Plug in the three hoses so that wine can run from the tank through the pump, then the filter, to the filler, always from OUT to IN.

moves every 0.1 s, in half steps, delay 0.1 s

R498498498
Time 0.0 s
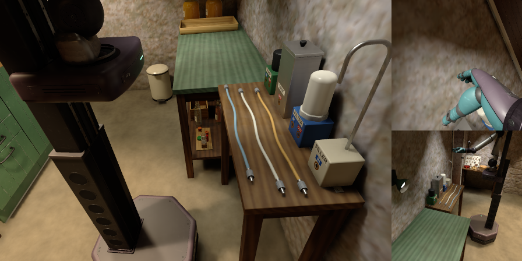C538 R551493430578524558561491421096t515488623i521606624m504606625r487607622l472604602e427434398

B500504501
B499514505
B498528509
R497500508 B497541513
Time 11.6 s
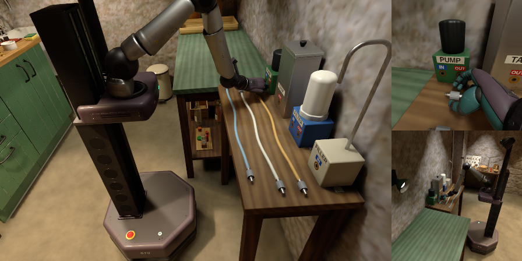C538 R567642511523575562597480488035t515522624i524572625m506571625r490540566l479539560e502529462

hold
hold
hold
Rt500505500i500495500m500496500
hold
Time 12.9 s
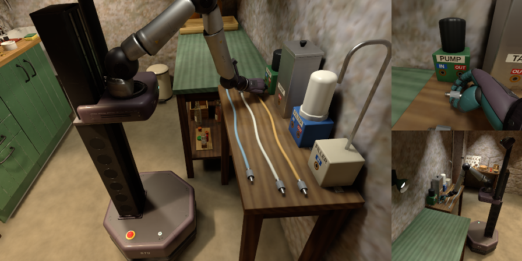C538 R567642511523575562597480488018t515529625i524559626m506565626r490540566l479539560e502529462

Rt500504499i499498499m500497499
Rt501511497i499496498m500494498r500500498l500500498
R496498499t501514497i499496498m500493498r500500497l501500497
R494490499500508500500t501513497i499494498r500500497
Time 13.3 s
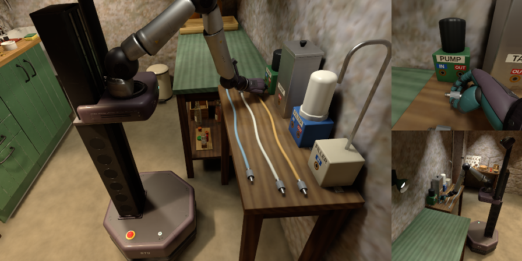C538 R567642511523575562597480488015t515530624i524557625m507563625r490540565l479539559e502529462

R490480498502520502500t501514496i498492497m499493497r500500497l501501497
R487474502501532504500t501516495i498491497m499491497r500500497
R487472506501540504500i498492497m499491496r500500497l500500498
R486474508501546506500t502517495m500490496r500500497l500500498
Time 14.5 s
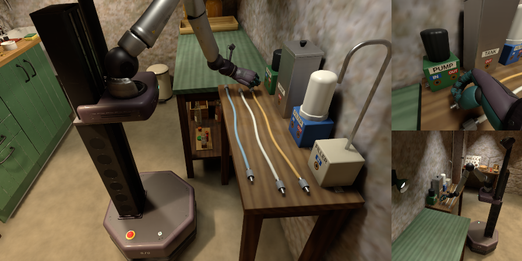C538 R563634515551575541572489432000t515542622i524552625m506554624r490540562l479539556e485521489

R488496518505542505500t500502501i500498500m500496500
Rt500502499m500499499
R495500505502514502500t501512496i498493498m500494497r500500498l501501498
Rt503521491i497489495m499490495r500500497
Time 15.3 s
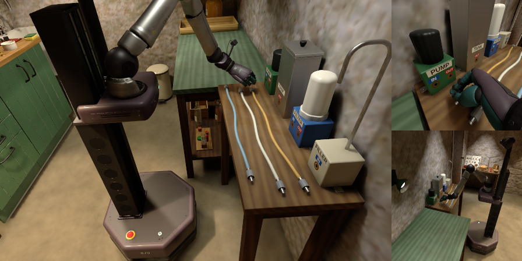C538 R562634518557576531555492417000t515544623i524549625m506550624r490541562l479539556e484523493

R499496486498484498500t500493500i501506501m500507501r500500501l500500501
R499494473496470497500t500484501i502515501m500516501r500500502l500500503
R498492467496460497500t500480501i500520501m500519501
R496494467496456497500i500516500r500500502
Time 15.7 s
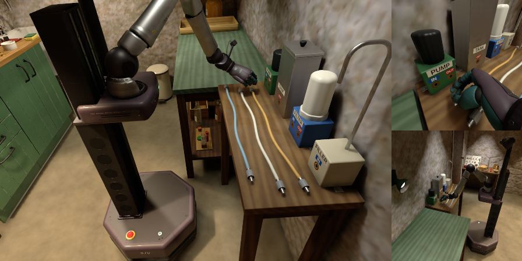C538 R562633516555576536563491423012t515533624i525559626m506561625r490540563l479539557e484520491

R496494467496454497500i499509499m500507500r500500502l500500502
R495494471497454495500i499502499r500500502
R495494471497454495500
R495494473499454496500r500500501
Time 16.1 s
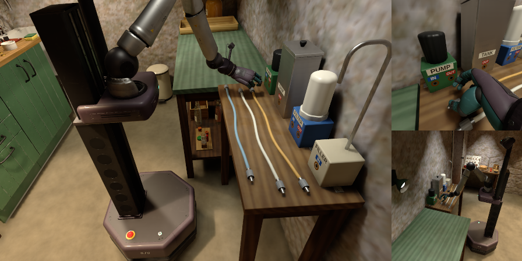C538 R562633511546576546580488441034t515522624i524571625m506572625r490540565l479539559e487518482

R497494473499454496500
R499494473499454496500
R497494473499454496500
R497494473499454496500
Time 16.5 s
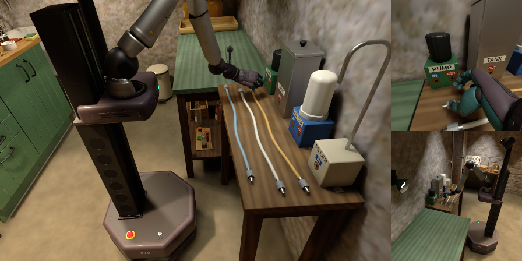C538 R562632508535575555591485462035t515522624i524571625m506572625r490540566l479539560e492517470

R497494473499454494500
R497494471499454494500
R498492469499454494500
R498492469499458494500
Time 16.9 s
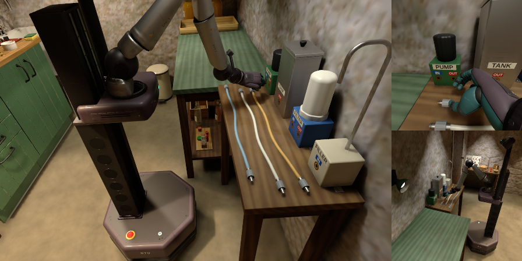C538 R561631504523575562597482486035t515522624i524571625m506572625r490540566l479539560e495518456

R498494477499470496500
R496496487500482498500
hold
hold
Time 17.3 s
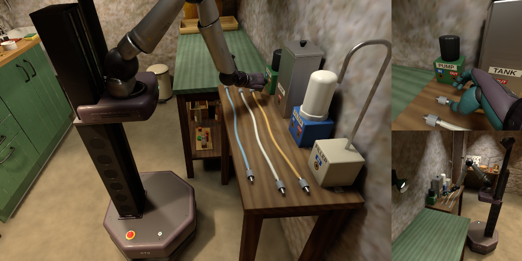C538 R561631501514575565598480502035t515522624i524571625m506572625r490540566l479539560e497519448

hold
hold
R499508516
R500520533
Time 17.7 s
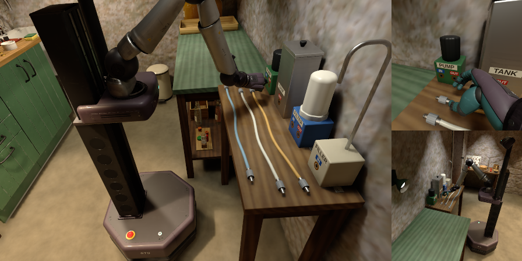C538 R561631501514575565598480502035t515522624i524571625m506572625r490540566l479539560e497519448

R501534549
R500544555500498500500
R499548547e526542544
R500548535
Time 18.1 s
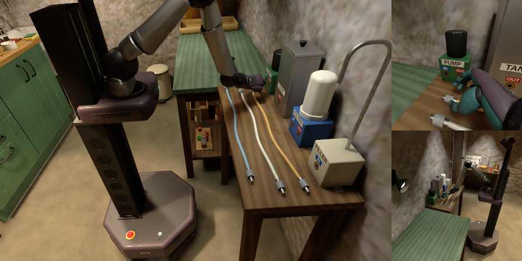C538 R561637509513575565598480503035t515522624i524571625m506572625r490540566l479539560e501524454

R498542520
R500532510
R499520506
R498510502
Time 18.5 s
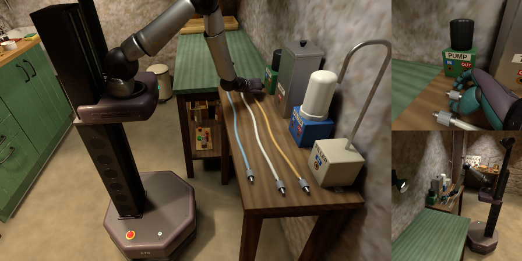C538 R561643512513575565598480503034t516522624i524571625m506572625r490540566l479539560e504529457

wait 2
Rt498499501
hold
Rt497499501
hold
Rt497504500i500496500m500495500
R498502500t498505500
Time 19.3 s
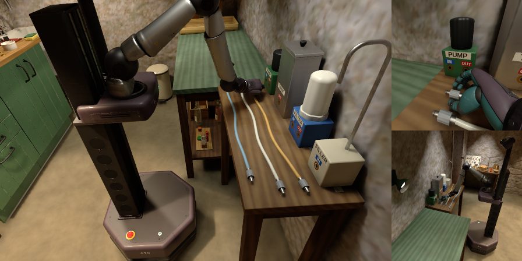C538 R561643512513575565598481503032t517524625i524570625m506571625r490540566l479539560e504530457

R498500498i500496500m500495500
Rt498505500i500495500m500495500
Rt498504500m500495500
Rt498504500i500495500m500495500
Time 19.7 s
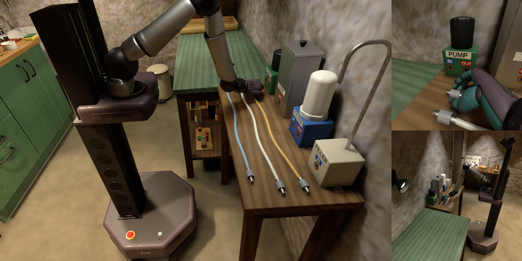C538 R561643512513575565598481503020t517530625i524564625m506564626r490540566l479539560e504530457

Rt498500500i500495500m500499500
Ri500495500
Rt499510497i499497499m500495498r500500499l500500499
Rt500521493i498493497m500490496r500500497l500500497
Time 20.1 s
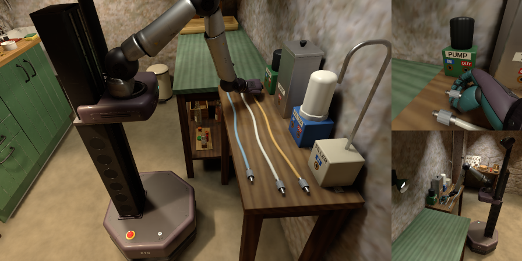C538 R561643512513575565598480503018t516530625i524561626m506563626r490540566l479539559e504530457

Rt502528489i498489495m500487494
Rt501523492i498490496m500489495r500500497l501501497
Rt501517494i499492497m499491496r500500497l501501498
Rm499491496l501501498
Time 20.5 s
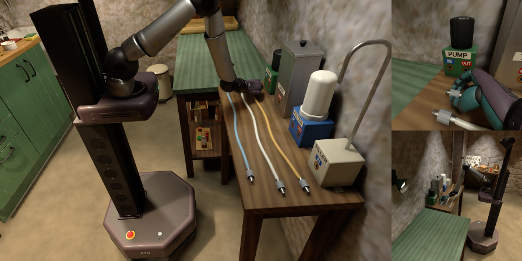C538 R561643512513575565598480503015t516532624i524562625m506562625r490540562l479540556e504530457

R498496500500502500500r500500497l500500498
R496488499500510500500l500500498
R492480501500520502500r500501497l500500498
R489474502501532504500
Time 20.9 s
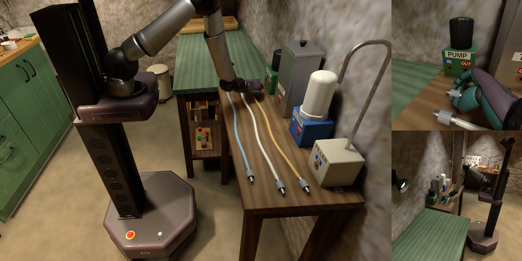C538 R561642512515575564598481499015t516532624i524562625m506562625r490540559l479541553e503528459

R487474504501540506500r500501498l500501498
R489476504501546506500t501519494m500490496r500501498
R489478506501548506500t502521493i498490497m500489495
R490480510501550504500t502523491i498489496m500487494r499501499
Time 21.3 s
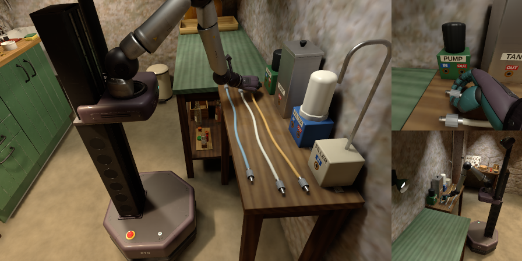C538 R560638513527575560596484477015t516532624i524562625m506563626r490542556l478542551e497523468

R490482512501550504500t503524491r499501499
R493484515501550504500
R493486517503550507500
R495488517503550507500
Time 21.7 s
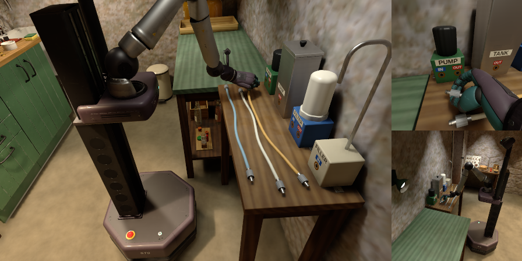C538 R560636514540575552587487452015t516532624i524561625m507563626r490542556l478542551e490520480

R496488520503550505500
R496492520503550505500
R498494522505550505500
R500496522505550505500t506524491m498485493r500501500
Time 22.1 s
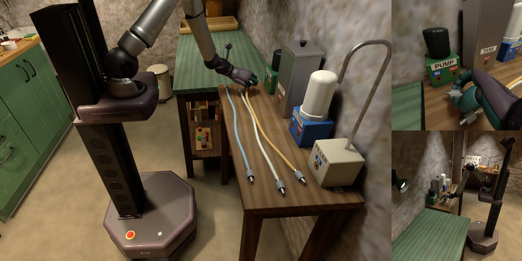C538 R560635517551576541571490430015t514533624i524561624m507564626r490542556l478542551e485521489

R500496522505550505500
R502496521505550505500
R503496519505550505500t508524491i498490497m499484493
R505498519505550505500
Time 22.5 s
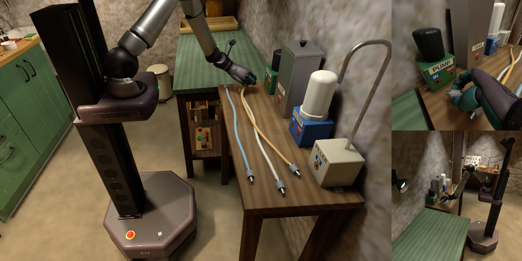C538 R561634521559576529550494414015t514533624i524561625m506564626r490543556l478542551e484524494

R507498518506550503500
R511498516506550503500
R514500515506550503500
R518500513506550503500
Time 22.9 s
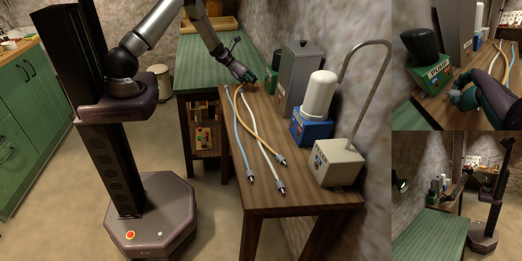C538 R563634523563576514525497403015t516533624i524562625m505564626r490543556l478542551e487530497

R521500510506548503500
R523500506504536501500
R524500502502522500500
R518500499
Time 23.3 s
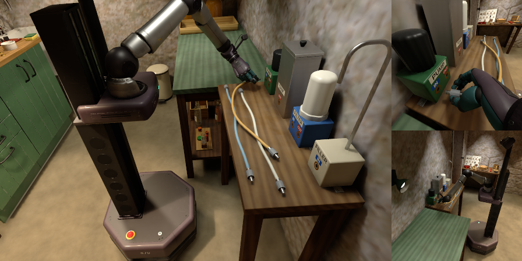C538 R567635524564577502504499400015t516533624i524562625m505564626r490543556l478542551e491538499

hold
hold
Rt505523491i498488495m500484492
R498498500
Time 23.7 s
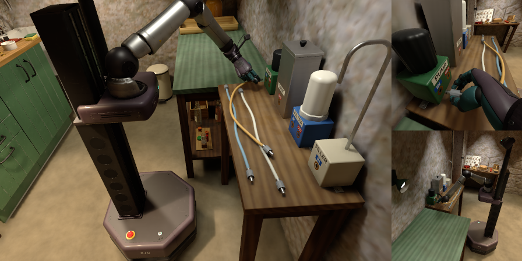C538 R568635524564577501503500400015t516533624i524562625m506563626r490543556l478542551e491539499

hold
hold
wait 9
Rt506523491i497489496
hold
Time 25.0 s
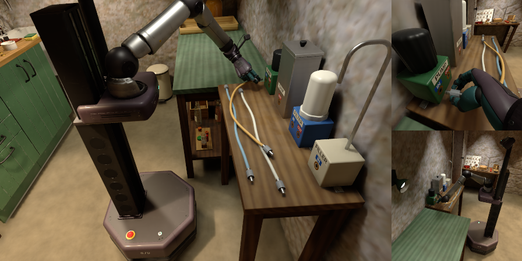C538 R568635524564577502503500400015t516533624i524561625m506563626r490543556l478542551e491539499

hold
R498498498
R498498498502502500500
hold
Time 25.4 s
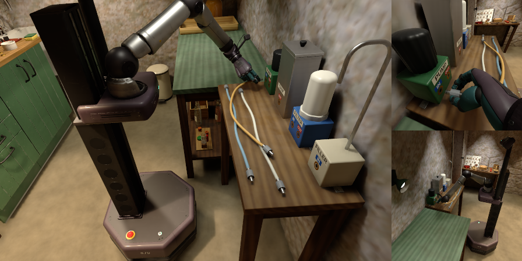C538 R568635524564577502503500400015t517533624i523562625m506563626r490543556l478542551e491539499

R504496501501510506500
R513494505500522512500
R519494506499524516500
R520496504500518512500
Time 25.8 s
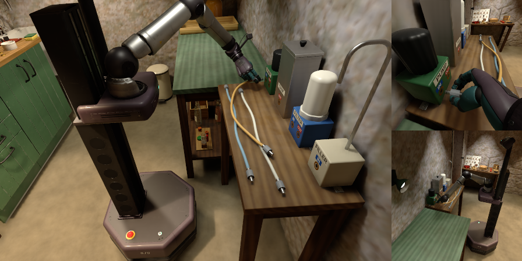C538 R570635525561580497495500400015t517533624i523562625m506563626r490543556l478542551e493543499

R518496499
R516496499
R513498496
R509498498
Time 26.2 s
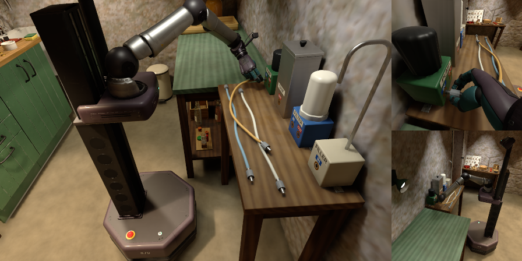C538 R573634525558581495491500400015t517533624i523562625m506563626r490543556l478542551e495547499

Rt505522492m499483491
hold
hold
hold
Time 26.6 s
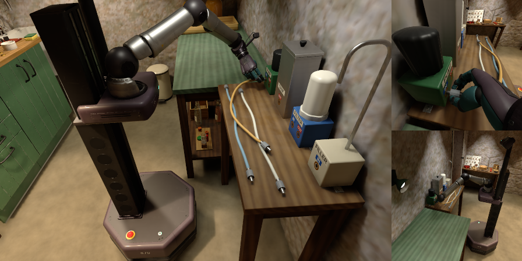C538 R574634525558581495491500400015t517533624i523562625m506563626r490543556l478542551e495547499

R500498498500502500500
R504498499500504500500t507534484i498483494m499478488
R510498500500506500500t507540479i497480492m499475485
R514498501500506500500t508540478i497479491
R516498499500506500500t508540478
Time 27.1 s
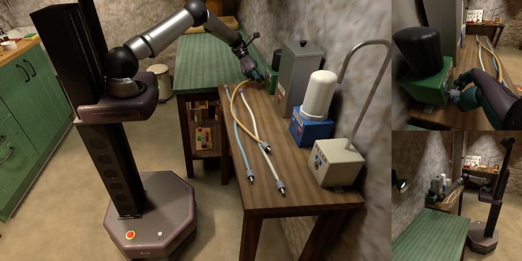C538 R574634525558581494490500401013t516533624i524561625m504562625r490543556l478542551e495549500

R516498499
hold
hold
Rt509539479i494481492m501473484
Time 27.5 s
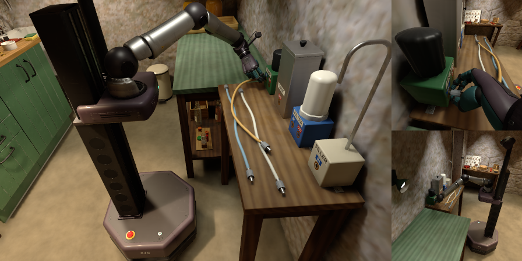C538 R576634525558581492488499401012t515535623i526560624m504564626r490543556l478542551e496551500

hold
hold
R502498498t505521492i497490496m501485493
R500498498t501500500i501500500m500499500
R498498498t500498500i501502500m500502500
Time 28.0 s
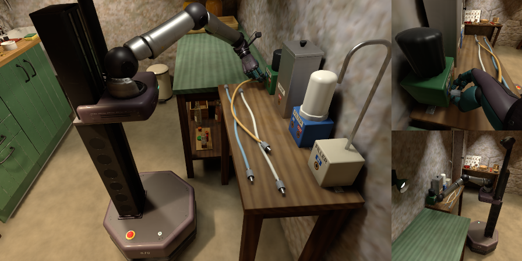C538 R576634525558581492488499401014t514534623i526561624m504565626r490543556l478542551e496551500

R496500497500498498500t501496500i501504500m499503499
R491502496501490496500t501493500i500506500m500503498r500499502l500499501e489478506
R483504493499480492500t501493501i498507501m501502499r500500504l500498504e484458501
R477506492500472490500t500496501m502501499r500499504l500499503
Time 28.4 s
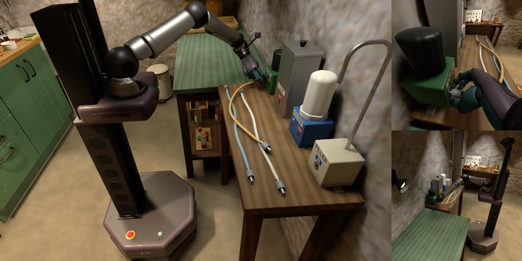C538 R575635525560580495492500400026t515527624i526567625m504570625r490542558l478540553e495548500

R476506489500470488500i498501501r500497504l501499506
R481504490501478492500m501498500r500498504
Ri499499500r500499504l501499504
Rr500501503
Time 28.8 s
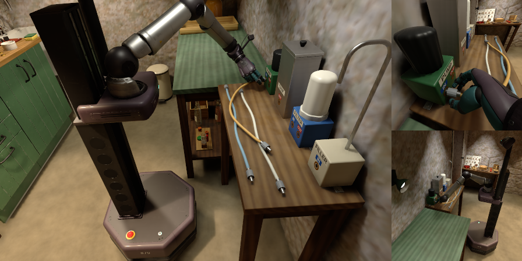C538 R572636524564577503505500400028t515526625i524568626m506569625r490540563l479539559e492541499

Rr500500502
Rr500500502
hold
Rt500505500i500495500m500495500
hold
Rt500505500i500495500m500495500
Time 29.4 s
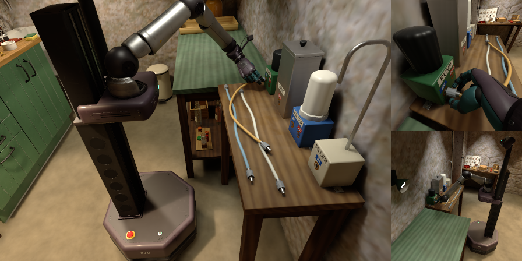C538 R572636524564577504506500400023t515528625i524566625m506566625r490540566l479539559e492541499

Rt500505500i500499500m500495500
Rt499500500m500495500
Rt500502499i500498499m500499499
Rt502519494i498489497m500492496r500500498l500500499
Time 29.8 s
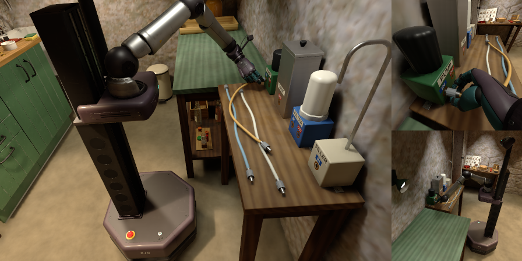C538 R572636524564577503505500400017t515531625i524564625m506562626r490540566l479539559e492541499

Rt504533486i497482494m500486492r500500497l501500497
R498498500t504533485i497482494m499485493
R504498501500504500500t503533485i497481493m499485493r500500497l501501497
R507498503500510500500t503533484i497480492r500500497l501500497
R511498506500516500500t504533484l500500498
